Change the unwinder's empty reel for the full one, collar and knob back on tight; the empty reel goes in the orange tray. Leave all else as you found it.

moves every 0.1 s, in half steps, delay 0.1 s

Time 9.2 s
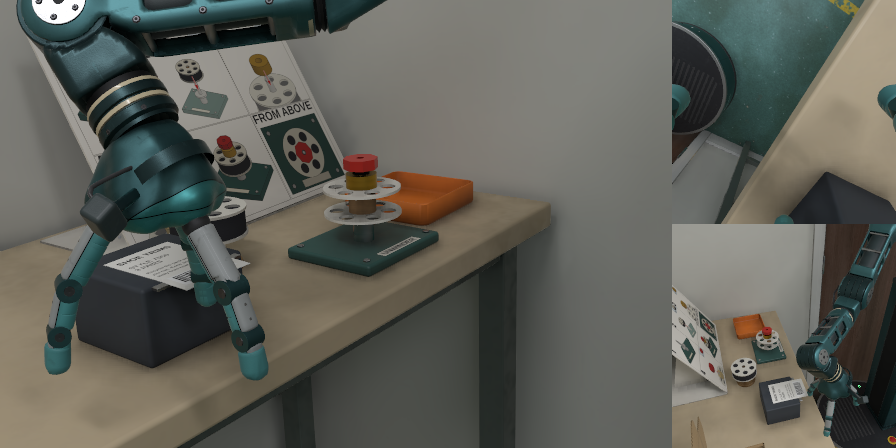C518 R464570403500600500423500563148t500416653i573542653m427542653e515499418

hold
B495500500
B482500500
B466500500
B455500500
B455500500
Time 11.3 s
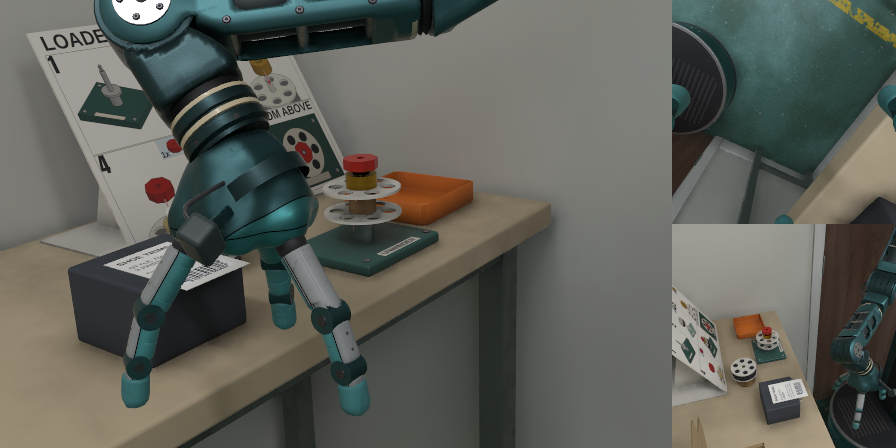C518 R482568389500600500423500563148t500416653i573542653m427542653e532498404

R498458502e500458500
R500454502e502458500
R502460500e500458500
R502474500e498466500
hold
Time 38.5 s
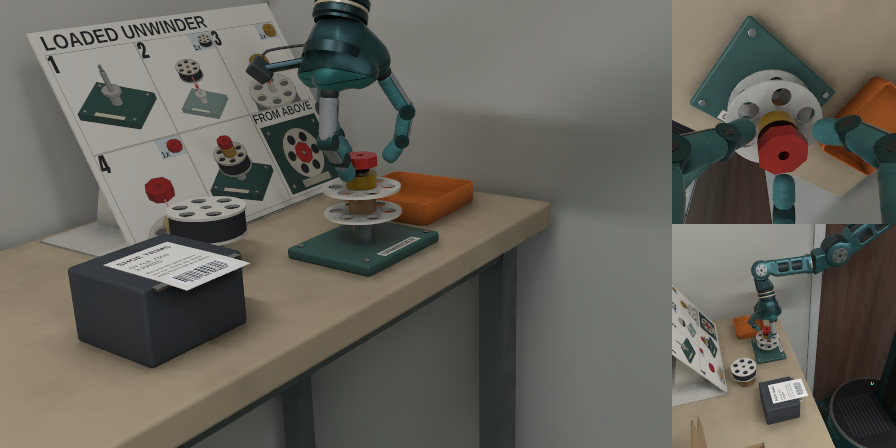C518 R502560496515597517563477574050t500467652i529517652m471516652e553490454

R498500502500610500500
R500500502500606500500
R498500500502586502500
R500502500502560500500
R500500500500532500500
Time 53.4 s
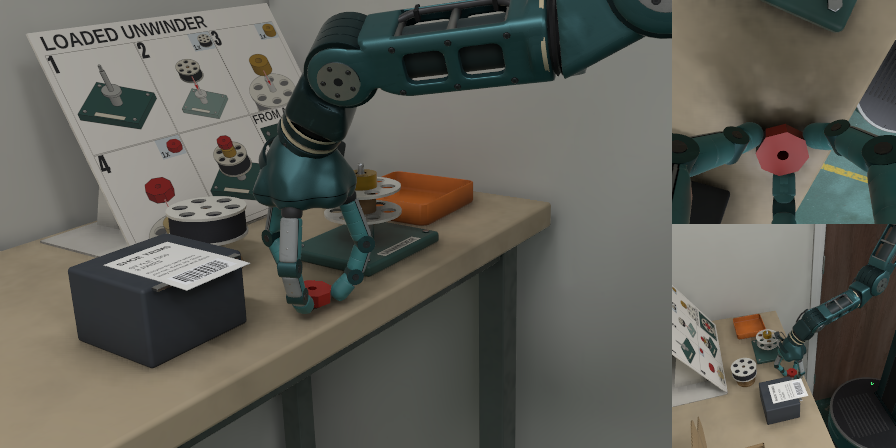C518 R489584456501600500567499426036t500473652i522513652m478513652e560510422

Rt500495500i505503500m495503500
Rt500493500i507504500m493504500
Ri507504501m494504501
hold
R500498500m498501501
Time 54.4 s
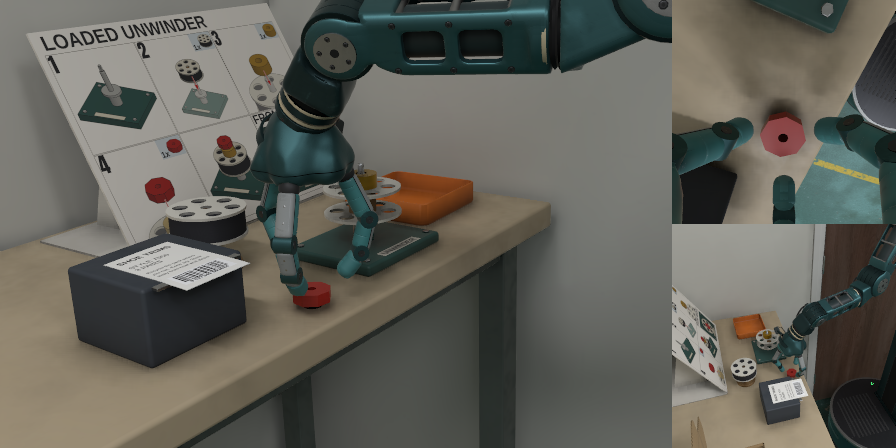C518 R489575456500600500566500425053t500465652i530517652m470517652e562511421

R513420534500508500500
R522434559500506498500
R530454582500506498500
R534464591500508500500
R534466593500508500500
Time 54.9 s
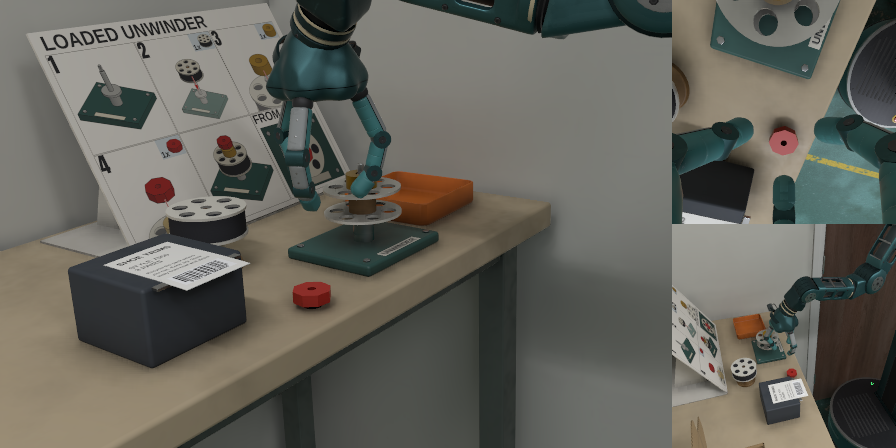C518 R495559473500600500561500421053t500465652i530517652m470517652e563510428

R534466591500506500500
R534470589500506498500
R529492576502506500500
R524518561502508500500
R515540534
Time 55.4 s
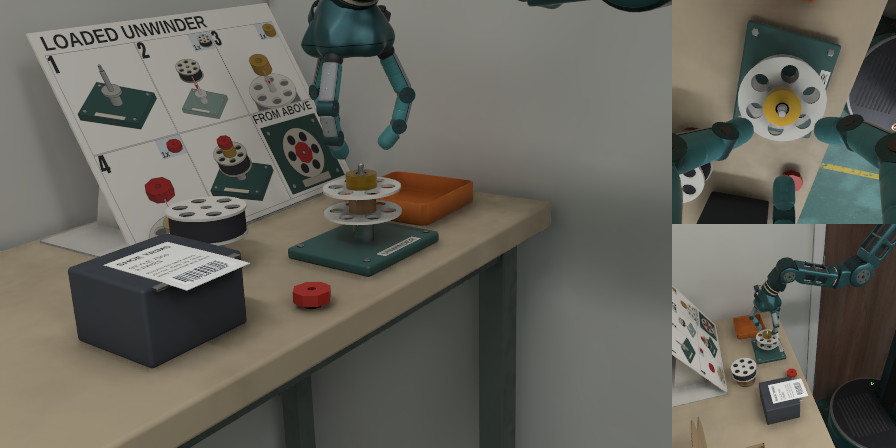C518 R502555494501600500556500417053t500465652i530517652m470517652e563506438

R504548511
R500544498
R500532498
R500518498
R500506500
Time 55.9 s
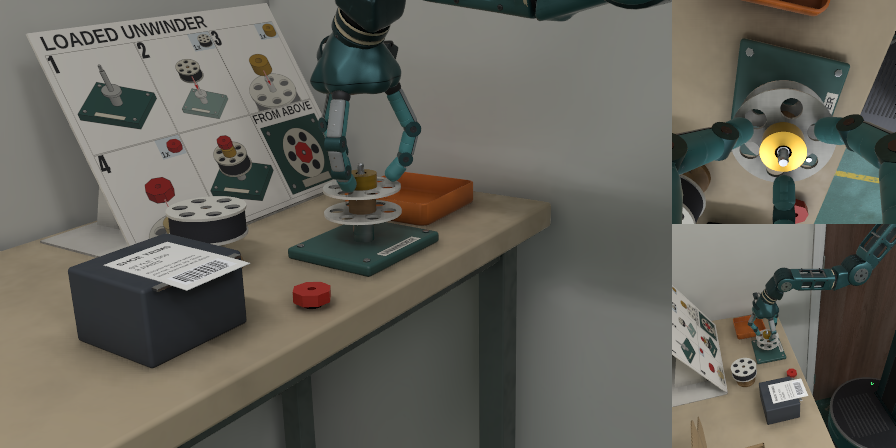C518 R503565496501600500555500417053t500465652i530517652m470517652e563506439

hold
hold
Rt500504500i495497500m505497500
Rt500510500i491495500m510494500
Rt500511500i490494500m510494500
Rt500511501i490494500m510494500
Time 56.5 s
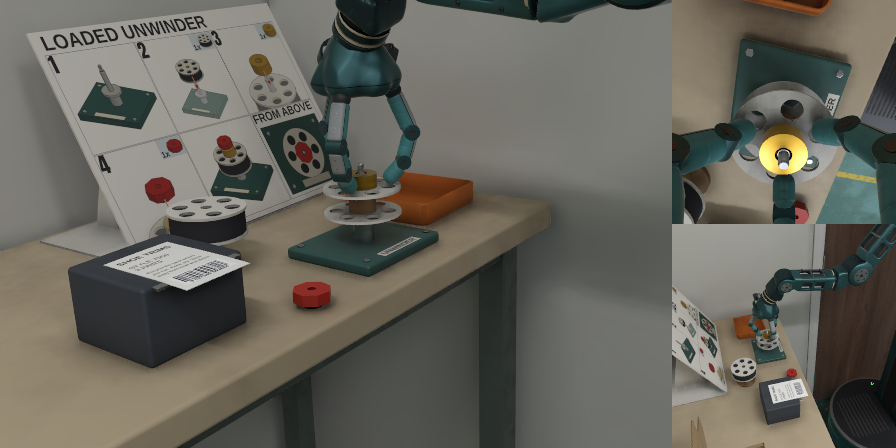C518 R503565496501600500555500417041t500471652i525514652m476514653e563506439

Rt500504501i496497500m505497500
Rt500500499i498499499m502499499
Rt500504497i492496496m508496496
Rt500510495i486492493m514492493
Rt500513494i483490491m517490491
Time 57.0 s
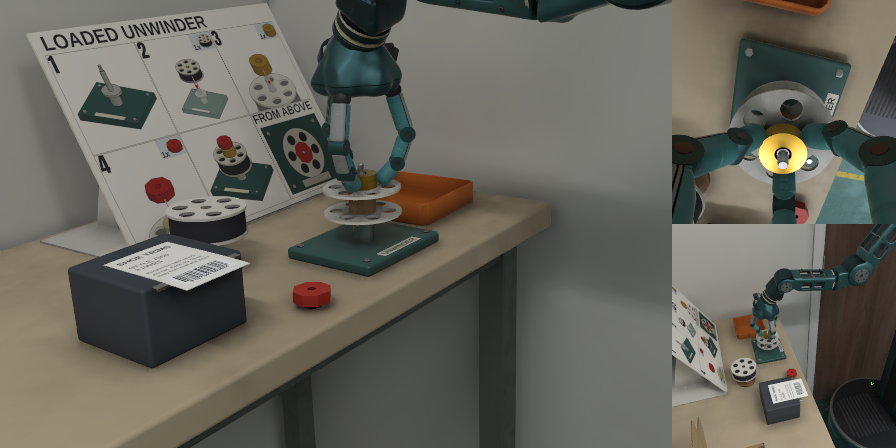C518 R503565496501600500555500417030t500476652i520512652m480511652e563507439

Ri484491492m516491492
R500492500t500512495
R500478500
R498466500
R500458500
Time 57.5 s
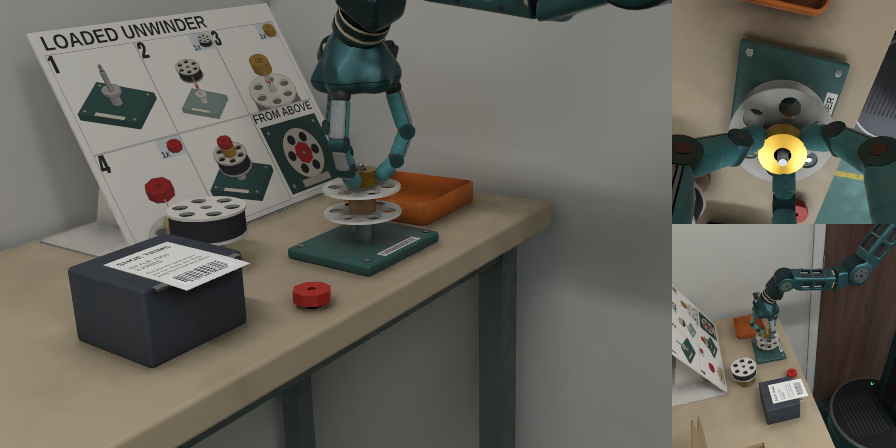C518 R503562496501600500555500417029t500477652i520511652m481511652e563506439

R497450496
R492444489498502500500
R474460472
R455496448500502500500
R441524430
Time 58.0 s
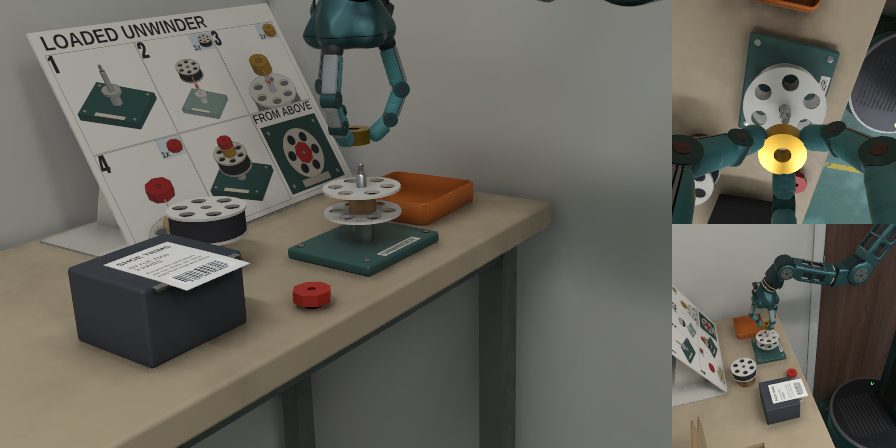C518 R499551492500600500555500416029t500477652i520511652m481511652e560506437

R436534425500502500500
R440542430
R447556437500502500500
R463572454
R479584478498502502500
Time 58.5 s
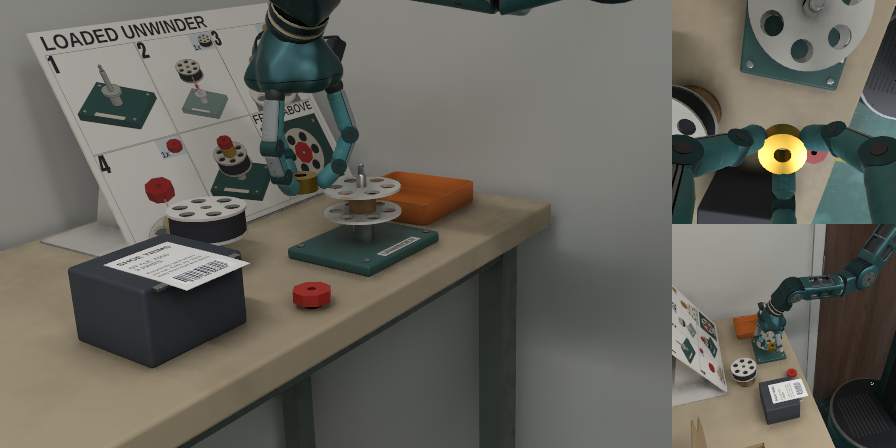C518 R484563473501600500553500415029t500477652i520511652m481511652e552503430

R493584493
R498572500
R500554502i486490493m515490492
R502538502i486490493m515490492
R502522500i486490493m515490492
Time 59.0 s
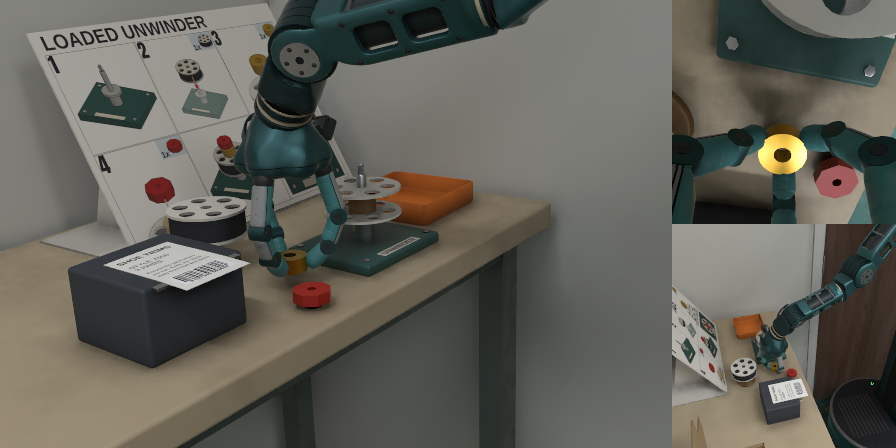C518 R483583471500600499553499415029t500477652i520511652m481511652e547498432

Ri486490493m515490492
R500500500i486490493m515490492
Ri486490493m515490492
Ri486490493m515490492
R500500500t500506498i493495497m508495497
Rt500501500i499500500m501500500
Rt500499500i501500500m499500500
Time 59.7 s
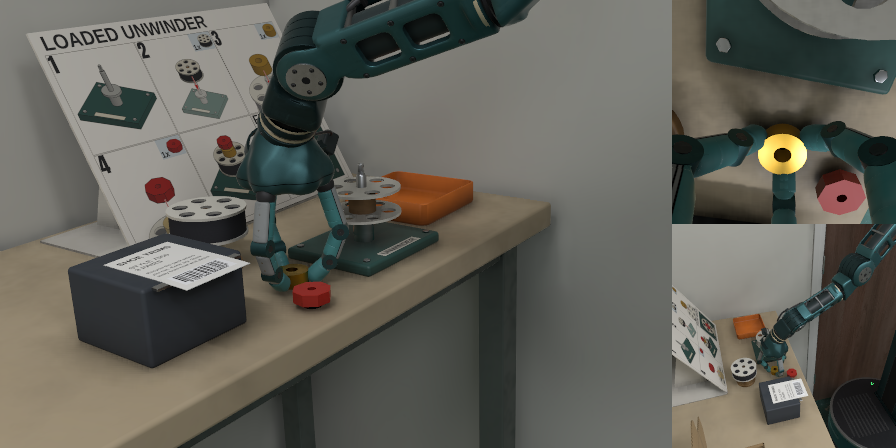C518 R483584471500600499553499415029t500476652i520511652m481511652e546497432

Rt500498500i501501500m499501500
Rt500498499i502501499m498501499
Rt500498499m498501499
Rt500492500i508504500m491505500
Rt500493501
hold
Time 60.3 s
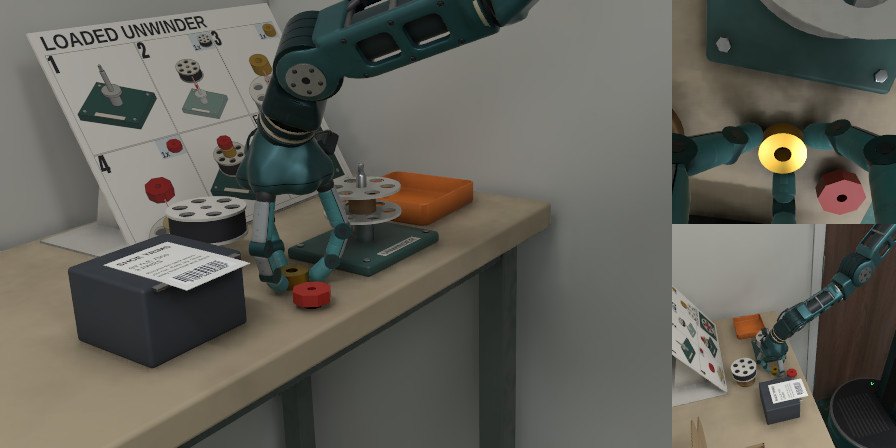C518 R483584471500600499553500415042t500470652i525515652m475514652e546497432

hold
R500492500t500499500
R500476500
R500456500500502500500
R502436500500504500500
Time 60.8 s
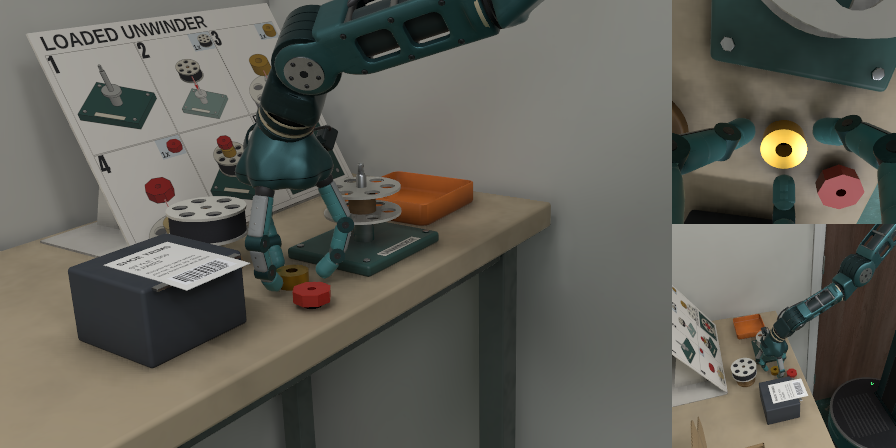C518 R483581471500600499552500415051t500466652i529517652m470517653e549500431

R512422512500508498500
R529420533500510498500
R546432556500510500500
R559450572500510500500
R564462577500510498500
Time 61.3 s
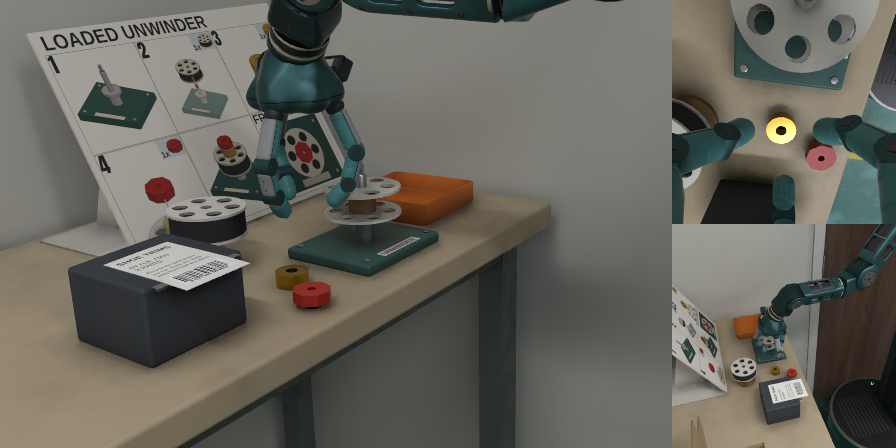C518 R489562480499600500546500411051t500466652i529517652m470517653e557505433

R561468572500510498500
R548474558500508500500
R534482540500506500500
R519490523
R508494511
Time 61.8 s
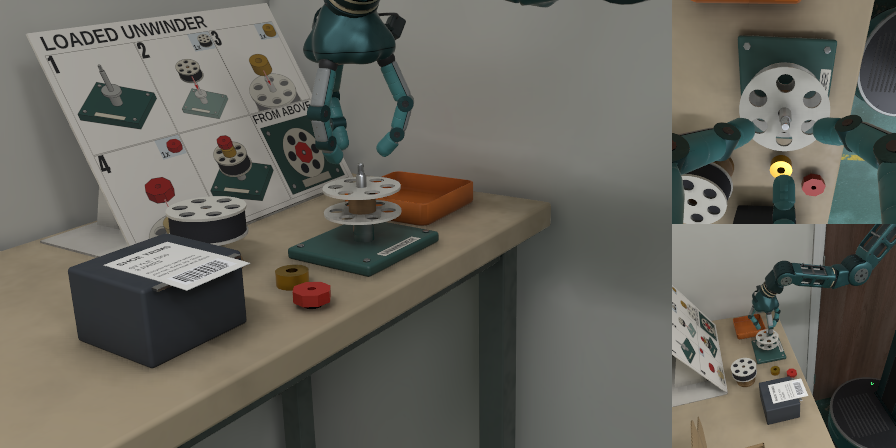C518 R502555495499600499539500408051t500466652i529517652m470517653e561505439

hold
hold
hold
R500508500t500494500i505503500m495503500
R500516500t500488500i510506500m490506500
R500520500t500484500i514508500m486508500
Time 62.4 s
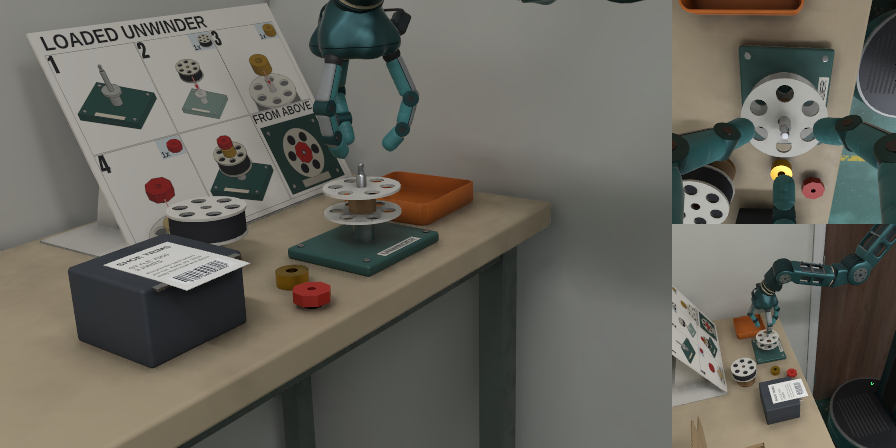C518 R502556496500600500539500408057t500463652i531518652m468518653e561505439

R500520500t500483500i516509500m484509500
R500520498t500486500i513508500m487507500
R500522498
R500528500
R500532500
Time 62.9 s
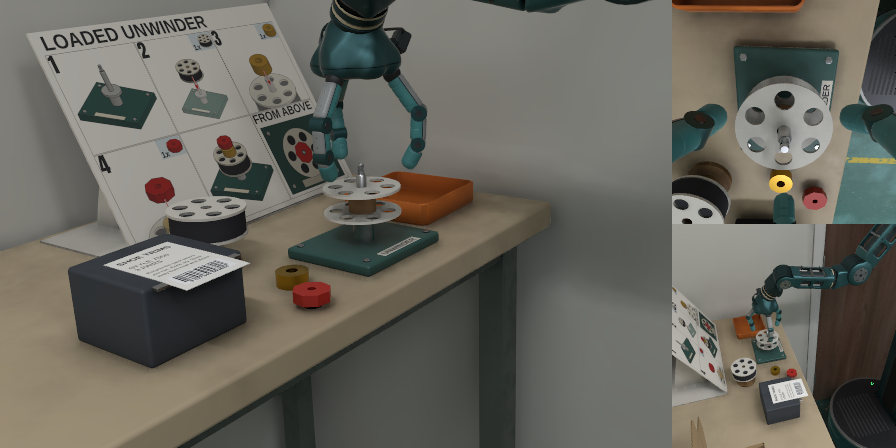C518 R502561496500600500539500408098t500442652i550529653m450529653e561505439

R500530500
R500526500
R500516500
hold
hold
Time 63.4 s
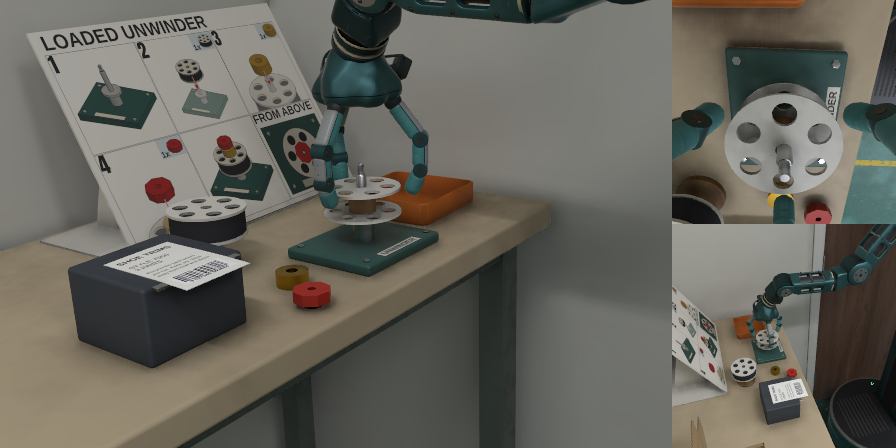C518 R502568496500600500539500408100t500442652i550529652m450529653e561505439

hold
Rt500507500i495497500m504498500
Rt500512500i490494500m509495500
Rt500512500i490494500m510494500
Rt500505500i491495500m510494500
Rt500502500i496498500m504498500
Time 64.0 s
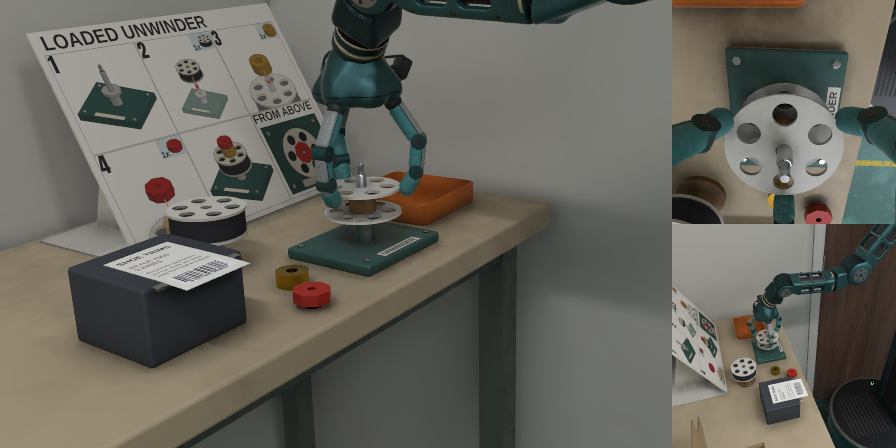C518 R502568496500600500539500408083t500451653i543525653m456525653e561505439

Rt500507499i491495499m509495499
Rt500512498i486492497m514492497
hold
R500490500
R500474502
R498458502
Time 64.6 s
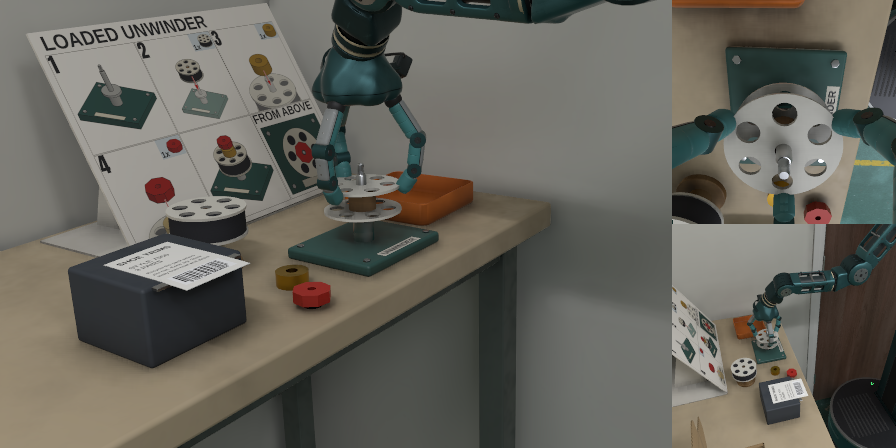C518 R502566496500600500539500408080t500452652i542524652m457525653e561506439

R498444502
R498434502
R500432502
R511442512500504498500
R529460533500508498500
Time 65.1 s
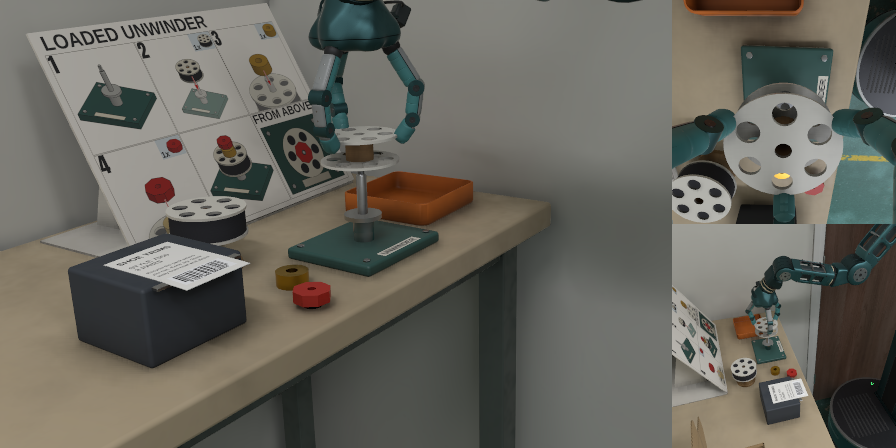C518 R503550497500600500538500408080t500452652i542524652m457525652e561505440

R543480553500508500500
R553502563500508500500
R550516559500506498500
R539516545500504500500i488492498m512492498
R521508526500502500500
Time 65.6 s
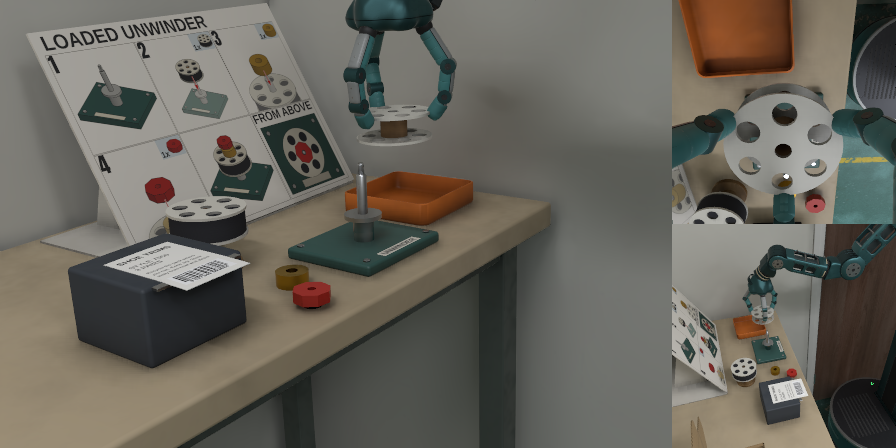C518 R515550511500600500532500405080t500452652i542524652m457525652e565503447

Ri488492498m512492498
R500500500i488491498m512491498
R500500498i488491498m512491498
Ri488491498m512491498
Ri488491498m512491498 B504500500
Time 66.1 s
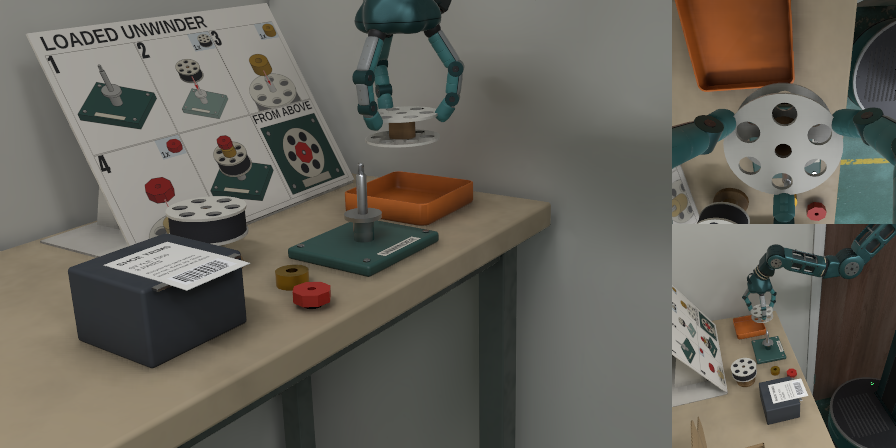C518 R516550512500600500532499405080t500452652i541524652m457525652e565503447

Ri488491498m512491498 B516500500
Ri488491498m512491498 B532500500
Ri488491498m512491498 B544500499
Ri488491498m511491498 B548500499
Ri489491498m511491498 B543500499
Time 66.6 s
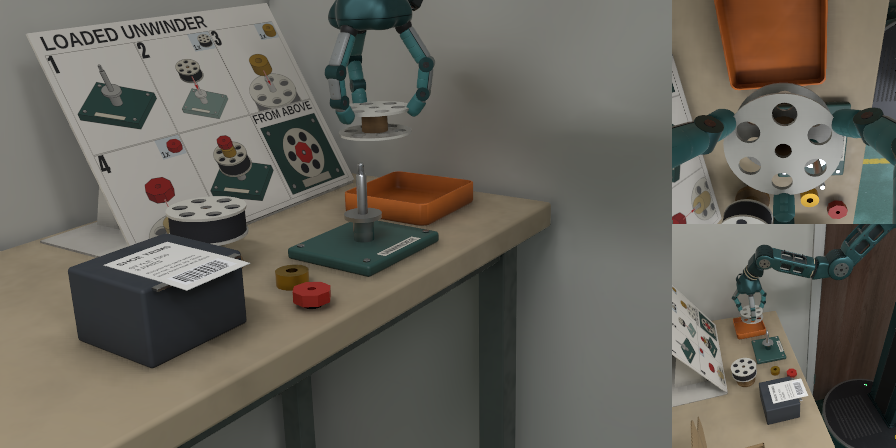C518 R503550523500600500532500405080t500452652i541524652m457525652e552503458

Ri489491498m511491498 B531500500
Ri489491498m511491498 B514500500
Ri489491498m511491498
Ri489491498m511490498
Ri489490498m511490498
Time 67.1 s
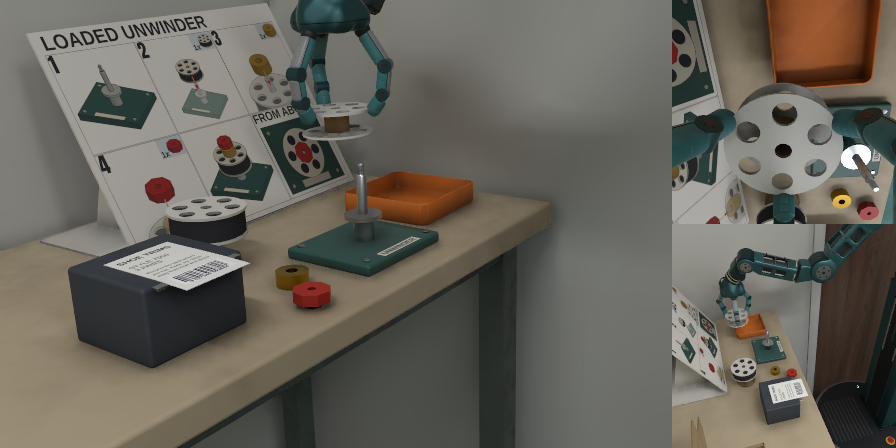C518 R497550528500600500532500405080t500452652i542524652m457525652e546503463

Ri489490498m511490498
Ri489490498m511490498
Ri489490498m511490498
Ri489490498m511490498
Ri489490498m511490498
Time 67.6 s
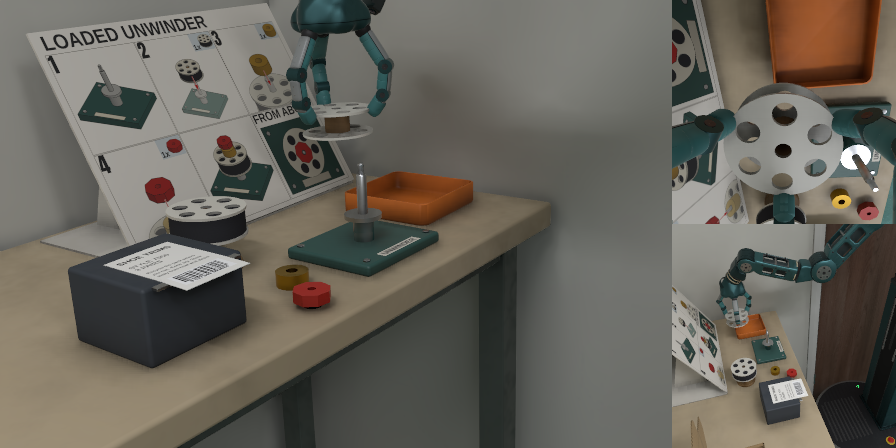C518 R496551528501600499532499405080t500452652i542524652m457525652e546503463

Ri489490498m511490498
Ri489490498m511490498
R503504506i489490498m511490498
R516508511500502500500i489490498m511490498
R538514517i489490498m511490498
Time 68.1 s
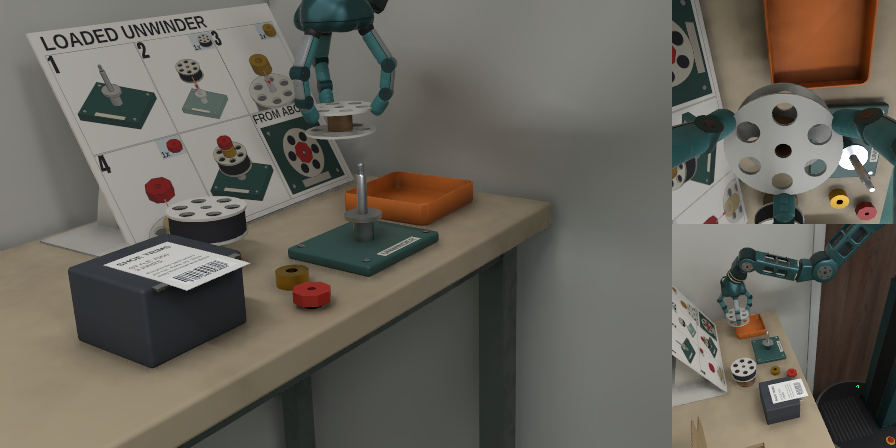C518 R498551529500600500531499405080t500452652i542524652m457525652e547503463

R560520523500504500500i489490498m511490498
R576528532500506500500i489490498m511490498
R583536539500506500500i489490498m510490498
R572554533500506500500i489490498m510490498
R543574520500506500500i490490498m510490498
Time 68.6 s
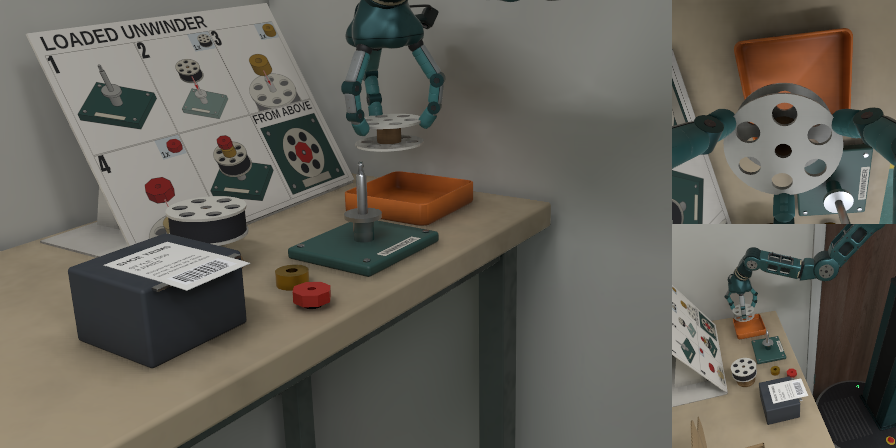C518 R516560538500600499527499404080t500452652i542524652m457525652e556506465

R520580508502506500500i490490498m510490498
R506572501i490490498m510490498
R500556498i490490498m510490498
R500540500t500512498i490490498m510489498
R500524502i490490498m510489498
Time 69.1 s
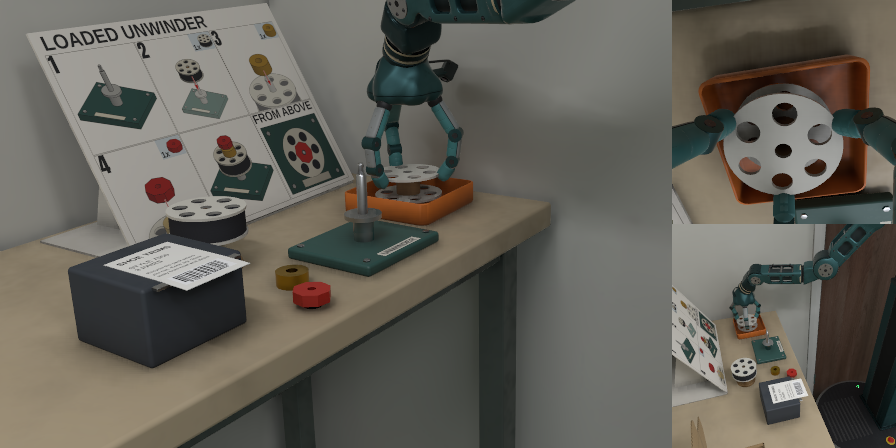C518 R519577539500600500524500403080t500452652i542524652m457525652e556506466

Ri490490498m510489498
Ri490490498m510489498
R500500498t500511498i490489498m510489498
Ri490489498m510489498
Ri490489498m510489498
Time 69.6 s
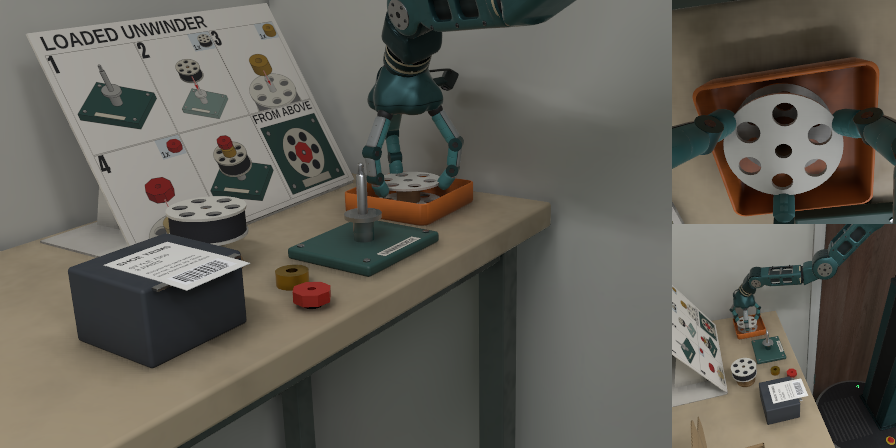C518 R519578539500600500524500403082t500451652i542524653m456525653e556506467

Rt500509499i492492499m507492499
Rt500503500i497497500m503497500
Rt500499500i501500500m499500500
Rt500499500i501501500m499501500
Rt500498500i502501500m499501500
Rt500498500i502501500m498501500
Rt500494500i505503500m495503500
Rt500495500
Rm498501500
hold
R500498500
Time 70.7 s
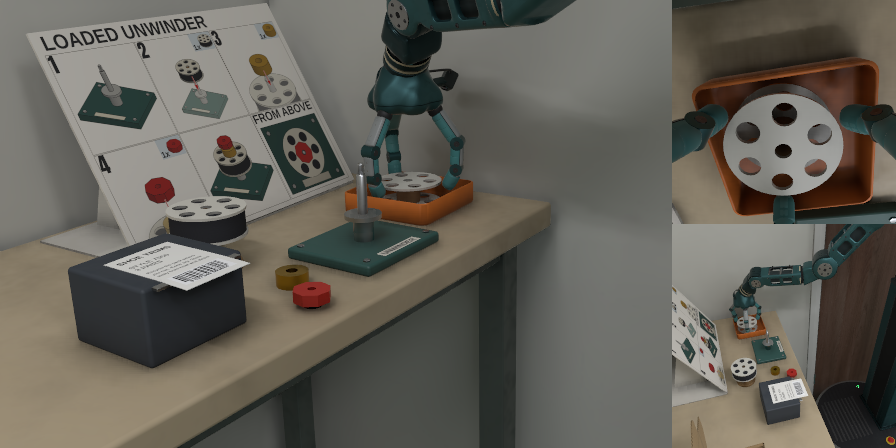C518 R519579539500600500524500403095t500444652i548528652m452528653e556506467

R500484500
R500466500
R500444500
R497430496
R478426482
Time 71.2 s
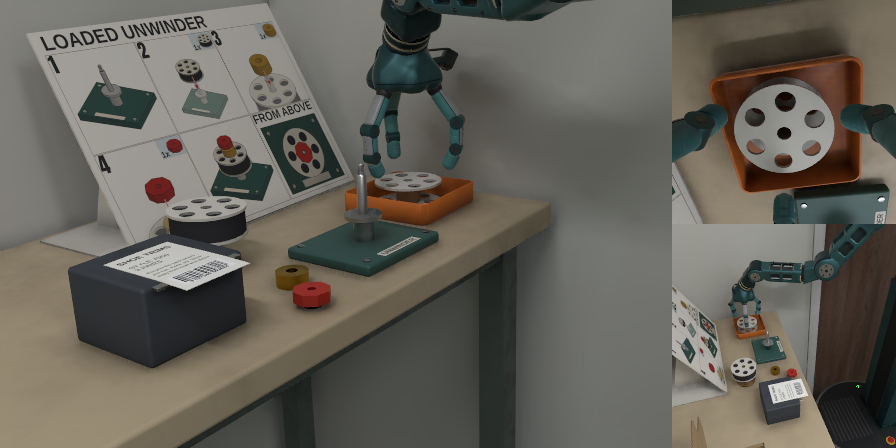C518 R519568539500600501524501403095t500444652i548528652m452528653e557507465

R456434464
R432460446498502500500
R418486433
R411498428
R411500428
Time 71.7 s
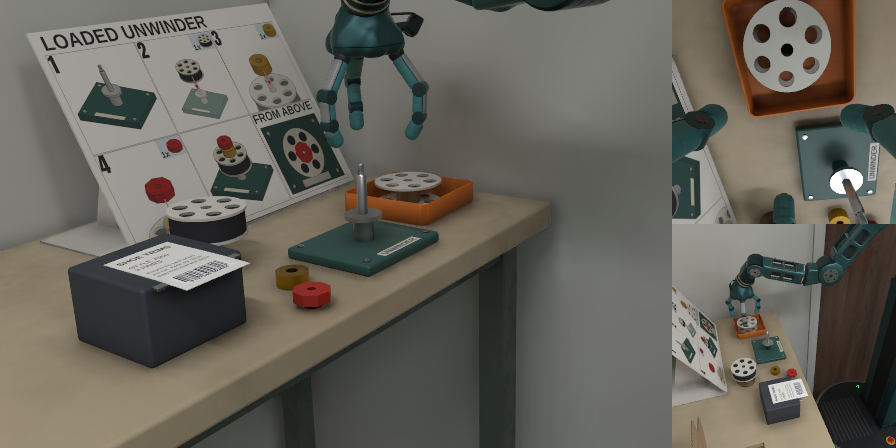C518 R501558524500600500523500403095t500444652i548528652m452528653e550508458

R411500428
R412500427
R412500427500502500500
R413500429
R411500428
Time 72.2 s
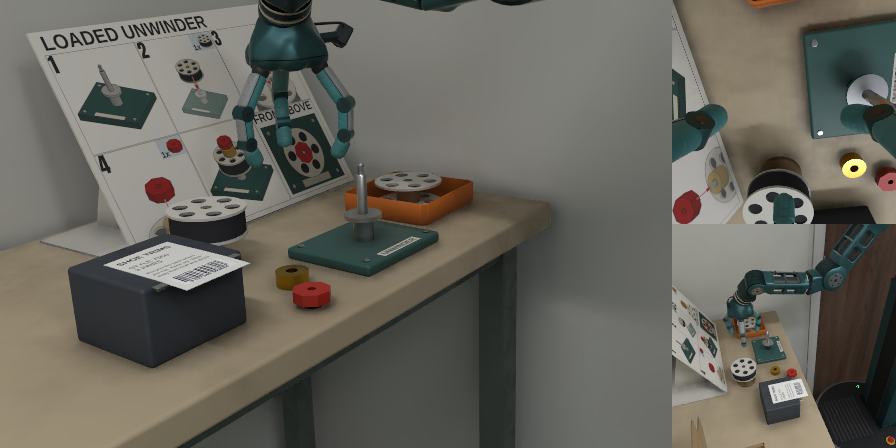C518 R478558504500600500522500403095t500444652i548528652m452528653e538504451

R413500429
R418504435
R430508442
R454518462
R480526483
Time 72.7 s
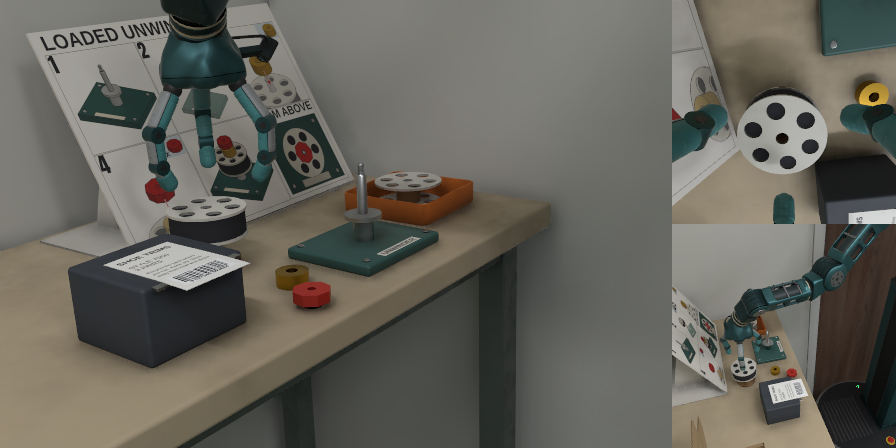C518 R459560488500600500522500403095t500444652i548528652m452528653e524495446

R495520495498502500500
hold
R500500502500500500500
hold
R500502500t500499500i501501500m499501500
